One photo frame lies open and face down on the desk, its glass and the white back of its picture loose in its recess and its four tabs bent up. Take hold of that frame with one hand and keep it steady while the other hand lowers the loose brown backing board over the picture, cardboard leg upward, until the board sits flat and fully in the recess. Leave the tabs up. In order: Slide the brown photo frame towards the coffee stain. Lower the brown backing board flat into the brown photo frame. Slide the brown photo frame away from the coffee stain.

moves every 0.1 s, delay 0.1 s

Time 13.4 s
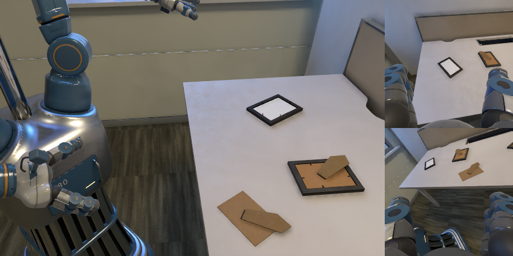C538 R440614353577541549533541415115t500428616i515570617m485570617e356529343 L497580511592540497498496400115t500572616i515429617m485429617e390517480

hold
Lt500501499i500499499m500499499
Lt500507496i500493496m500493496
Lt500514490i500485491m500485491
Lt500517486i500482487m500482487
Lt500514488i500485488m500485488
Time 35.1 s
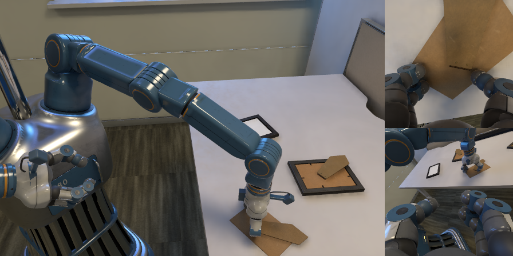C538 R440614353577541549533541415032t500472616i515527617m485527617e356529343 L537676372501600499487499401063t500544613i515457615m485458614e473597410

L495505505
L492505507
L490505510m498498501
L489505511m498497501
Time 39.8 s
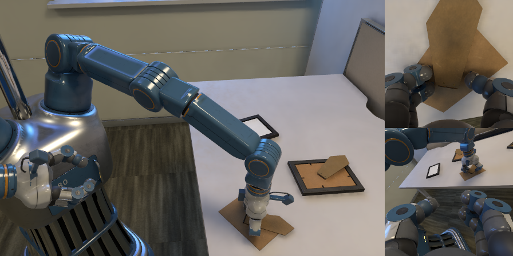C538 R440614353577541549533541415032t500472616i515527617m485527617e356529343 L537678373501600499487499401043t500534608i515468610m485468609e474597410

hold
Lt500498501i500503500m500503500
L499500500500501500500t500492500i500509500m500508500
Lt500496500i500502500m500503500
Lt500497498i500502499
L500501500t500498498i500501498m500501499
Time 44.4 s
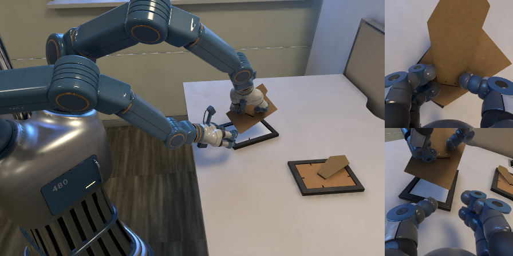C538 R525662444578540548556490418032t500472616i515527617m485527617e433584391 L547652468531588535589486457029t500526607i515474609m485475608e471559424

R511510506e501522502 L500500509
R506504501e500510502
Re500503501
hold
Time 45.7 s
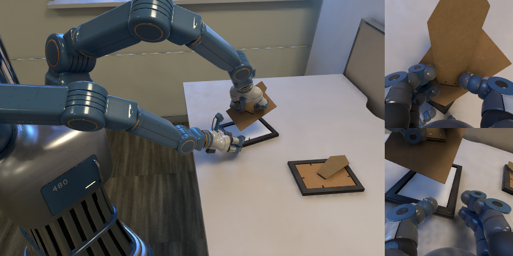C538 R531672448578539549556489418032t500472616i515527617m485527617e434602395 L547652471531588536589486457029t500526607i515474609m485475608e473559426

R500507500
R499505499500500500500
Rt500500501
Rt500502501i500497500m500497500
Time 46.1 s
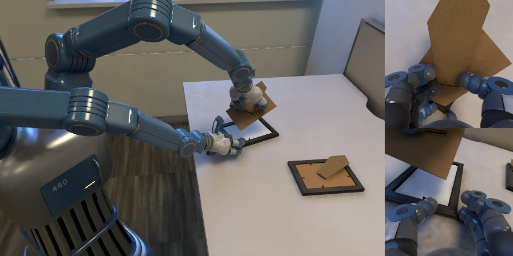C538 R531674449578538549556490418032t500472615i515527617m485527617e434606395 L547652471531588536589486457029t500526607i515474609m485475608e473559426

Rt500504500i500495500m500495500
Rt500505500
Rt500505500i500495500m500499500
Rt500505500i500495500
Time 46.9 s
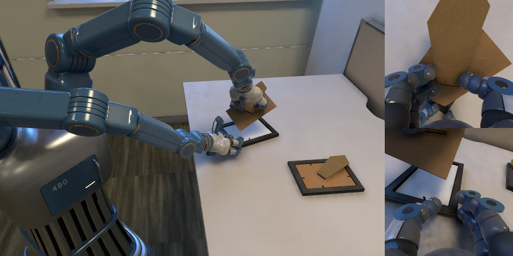C538 R531674449578538549556490418021t500478616i515519617m485524618e434606395 L547652471531588536589486457029t500526607i515474609m485475608e473559426

Rt500504498i500498499m500494498
hold
hold
L500502500
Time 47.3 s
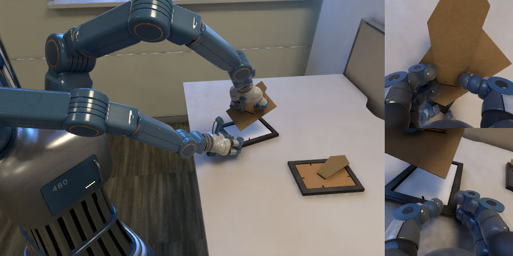C538 R531674448578538549556490418016t500481614i515517616m486522617e434606395 L547652471531588536589486457029t500526607i515474609m485475608e473559426

L500505500
Rm499496499 L500509500
L500514500
L499519500
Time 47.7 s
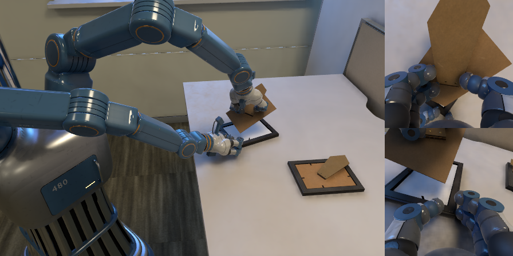C538 R531674448578538549556489418016t500481614i515517616m486522617e434606395 L547655471531588536589486457029t500526607i515474609m485475608e473560426

L499521499499500499500
L500519499
L500516501
L500511500
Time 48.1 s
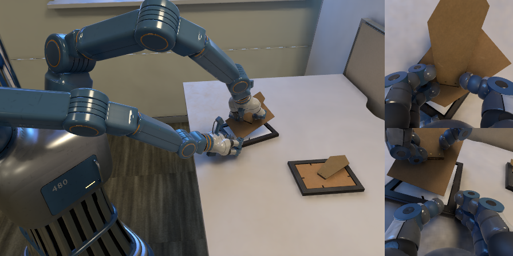C538 R532674448579538549556489418015t500481614i515517616m486522617e434606395 L547663471532588535589485457029t500526607i515474609m485475608e476565427

L500506501
L500503500
hold
hold
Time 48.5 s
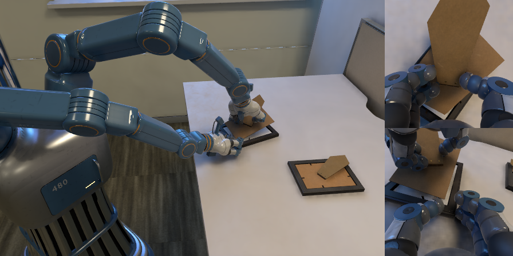C538 R532674448579538549556489418015t500481614i515517616m486522617e434606395 L547666471532588535589485457029t500526607i515474609m485475608e477567427

hold
L498501499
L497503497500501499500
L497505497
L499506498
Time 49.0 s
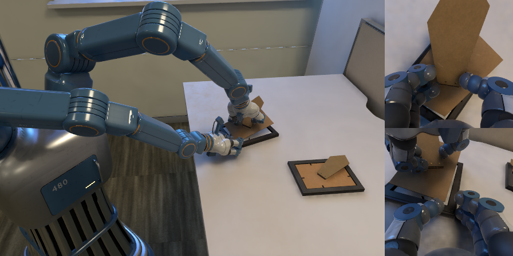C538 R532674448579538549556489418015t500481614i515517616m486522617e434606395 L546667470533588535589484456029t500526607i515474609m485475608e477567426

L499507499
L499506499
L500506499
L501507500
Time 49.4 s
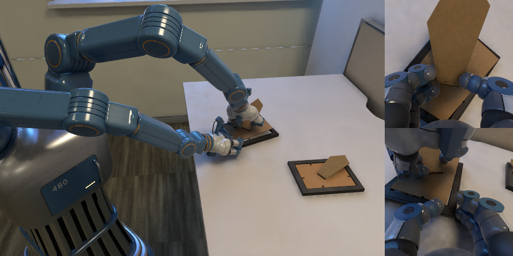C538 R531674448578538549556489418015t500481614i515517616m486522617e434606395 L546670470533588535588484456029t500526607i515474609m485475608e477569426

L500506500
L500505501
L500504501t500498499
L500503501
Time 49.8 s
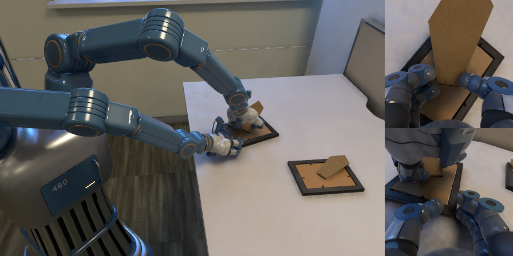C538 R531674448578538549556489418015t500481614i515517616m486522617e434606395 L546672470533588535588484456029t500526607i515474609m485476608e478571426

hold
hold
hold
L500501500
L500500500500499500500
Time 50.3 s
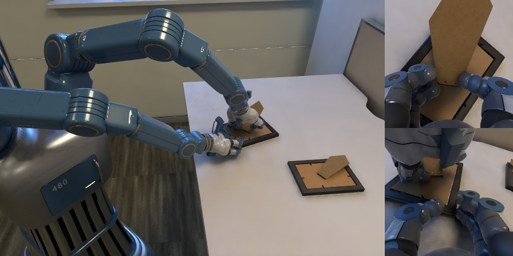C538 R531674448579538549556489418015t500482614i515517616m486522617e434606395 L546672470533588535589484456029t500527607i515474609m485476608e478571426

L500500499
L500500499500499500500
L500501500
hold
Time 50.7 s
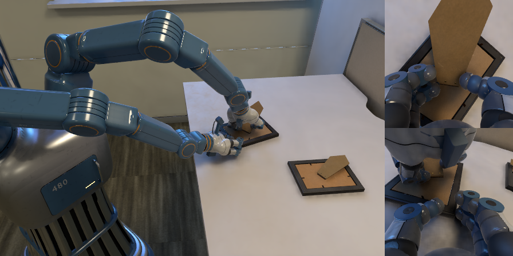C538 R531674448578538549556489418015t500482614i515517616m486522617e434606395 L546672469532588535589485458029t500526607i515474609m485476608e478572425

L500501500
L500501500
hold
hold
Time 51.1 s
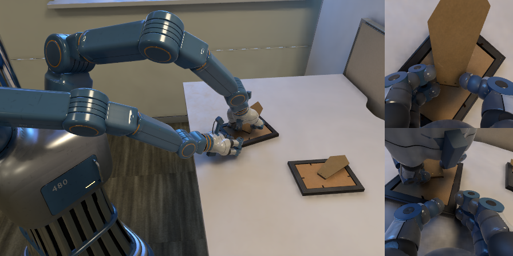C538 R531674448578538549556489418015t500482614i515517616m486522617e434606395 L546673469532588535589484458029t500526607i515474609m485476608e478572425

L500501500
Lt500499500i500502499
Lt500503501i500498500m500496501
Lt500507501i500494500m500492501
Lt500509501i500493500m500491501
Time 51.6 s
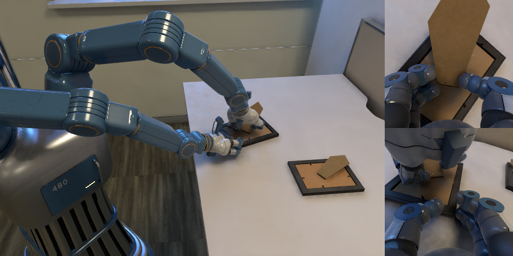C538 R531674448578538549556489418015t500482614i515517616m486522617e434606395 L546673469532588535589484458029t500526607i515474609m485475608e478572425

Lm499491501
Lt500504500m499492501
Lm499493501
Lm499493501
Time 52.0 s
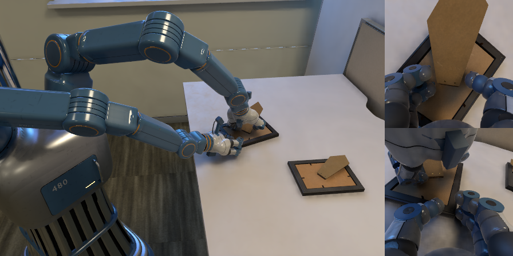C538 R531674448578538549556489418015t500482614i515517616m486522617e434606395 L546673469532588535589485457044t500534608i515467609m486469608e478572425

L500500501
L500498500m498495502
L503495500
L509494500
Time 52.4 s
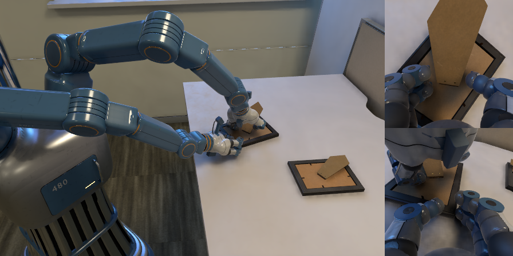C538 R531674448578538549556489418015t500482614i515517616m486522617e434606395 L546672469532588535589485457047t500535608i515467609m485464609e478572425

L513494501m500502500
L514495503m501503500
L515496503m501504499
L515498504
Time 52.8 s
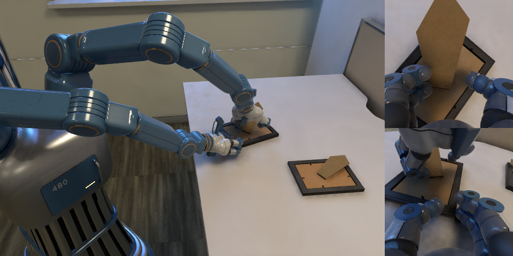C538 R531674448578538549556489418015t500482614i515517616m486521617e434606395 L551670469532588535589485457047t500535608i515467609m484464610e479573426

L512502506
L509507507
L505510506
L503508504
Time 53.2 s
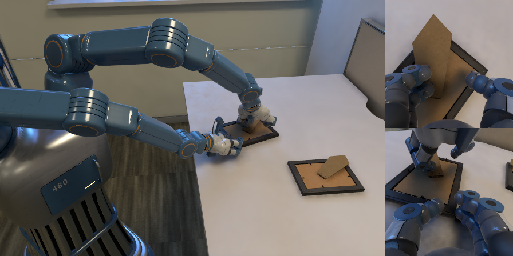C538 R531674448578538549556489418015t500482614i515517616m486521617e434606395 L556671472532588535589485458046t500535608i515467609m485466609e481577428

L501506501m500499501
L501505501m499498502
Lm499498503
Lm498498503
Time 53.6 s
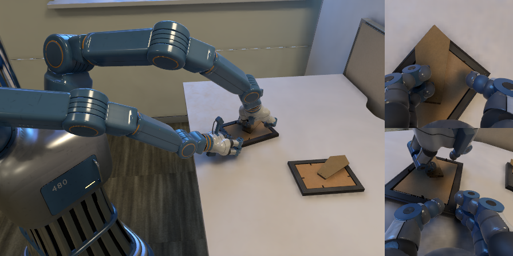C538 R531674448579538549556489418015t500482614i515517616m486521617e434606395 L557672472531588535589485458045t500535608i515467609m486468607e482579429

Lm498497504
R499501501t500499501 L501502501
R499498501t500497501i500502501m499499499 L501498500m497496504
R498493501t500492502i500508502m499504500 L500494500t500506503i500494503m497489506
R495488499t500485502i500515502m499511501 L499493500t500511507i500491506m497484508
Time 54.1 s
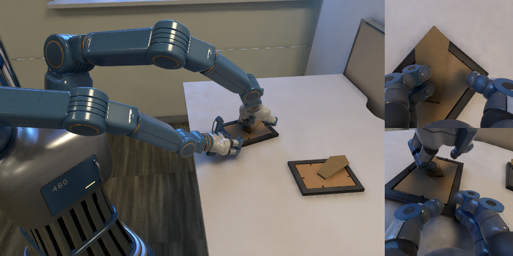C538 R531674449578539549556490418017t500480614i515518616m485521617e434605395 L557671472531588535589485458046t500535608i515467610m485466610e482578429

R486483494t500481501i500517501m500517500 L499489500t500516507i500484507m498475507
R473478489t500480500i500518500m500518500 L499484500t500517505i500482505m499470503
R462477483i500516500m500515500 L499478500500502500500t500518503i500480503m500472498
R453480479 L497474499501505500500t500519501i500480501m501484498
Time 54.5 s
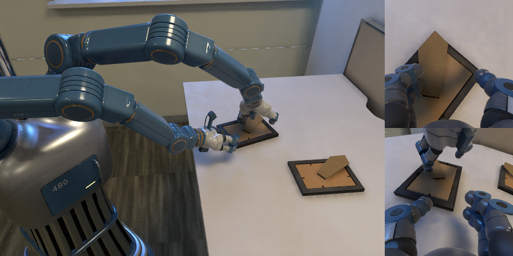C538 R523666445578539549556489418052t500461616i515535618m485536617e434592392 L557666472532588535589485457084t500552615i515450617m483440618e481575429

R452483472500501501500t500496500e490457476 L493477498504509500500t500516500i500482500m502492499
R457484465500502502500e488463471 L490484497506513499500m501498501
R464485458501504503500e486467469 L487491495507516497500t500505500m501500501
R469485454501505505500e484469469 L485496494508516496500t500503500
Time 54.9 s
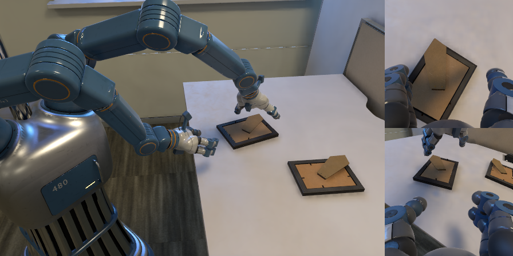C538 R503658432579540547554490417065t500455616i515543618m485543618e430572383 L554657471539585535581487443115t500570616i515430617m484428617e477565428

R472486451500506506500e481471468 L485500495509516496500
R473486450500506506500 L486504495509516496500
R473486450501506506500 L486507495509515496500
R473486450501506506500 L486508496510515496500
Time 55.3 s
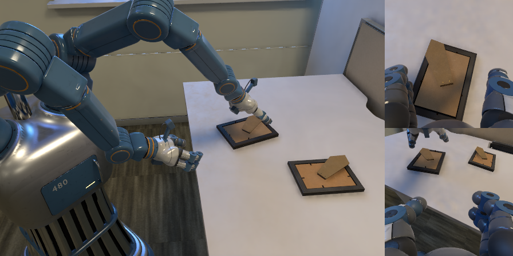C538 R491652411579547540547495412066t500455616i515543618m485543618e422559370 L547658469552578535564492423115t500572616i515429617m485429617e473558427

R474487452501506506500e471477470 L487510496510515496500
R476488455500505505500e471481471 L489511496510514496500
R480490463500504504500e475485476 L490511497510513497500
R487493475 L490510497509511497500
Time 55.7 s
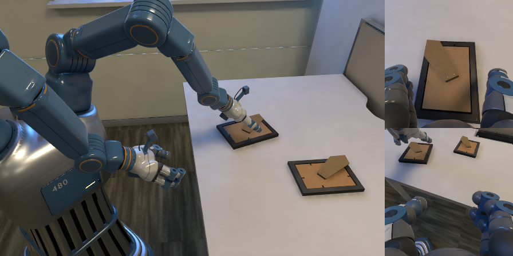C538 R480647391578552533540499408066t500455616i515544618m485543618e410549357 L542662467564569533545501411115t500571616i515429617m485429617e472560423

R493497487 L491509498507507497500e498516483
L494507498504504498500e498513487
L496504499
hold
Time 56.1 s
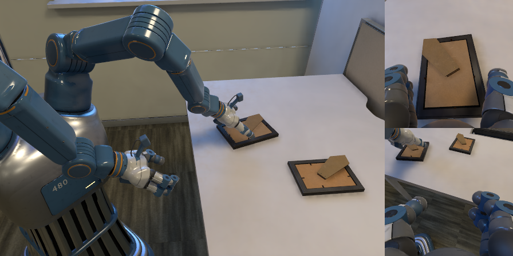C538 R477646386578553533539500408066t500455616i515544618m485543618e405547352 L539666466570564533536508407115t500571616i515429617m485429617e471566417

hold
R500499500 L500500500
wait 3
Lt500504498i500497498m500497498
Lt500510493i500490494m500490494
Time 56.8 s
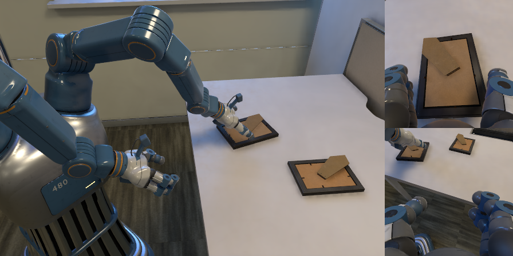C538 R477645386578553533539500408066t500455616i515544618m485543618e405547352 L538666466569564533537508407115t500572616i515429617m485429617e472567417

Lt500516488i500483489m500484489
Lt500517486i500482487m500483487
hold
hold
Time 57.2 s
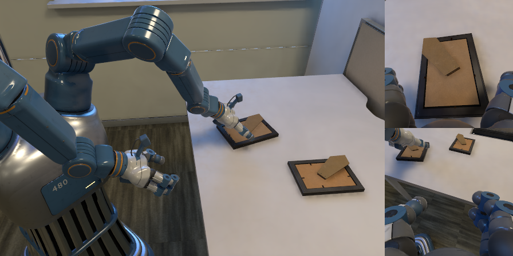C538 R477645386578553533539500408066t500455616i515544618m485543618e405547352 L538666466569564533537508407115t500587605i515414607m485414608e472567417

hold
Lm500498498
hold
L500501500
L500504501
L500508501
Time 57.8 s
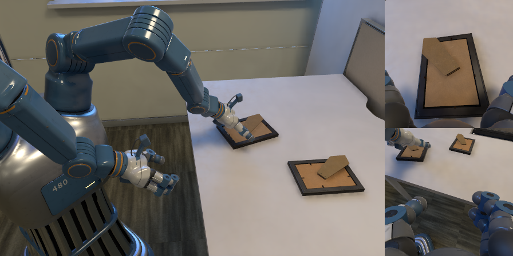C538 R477645386578553533539500408066t500455616i515544618m485543618e405547352 L538666466569564533537508407115t500591600i515410604m485410603e472567417

L500511502501501501500
L500513502
L500515502
L500514501
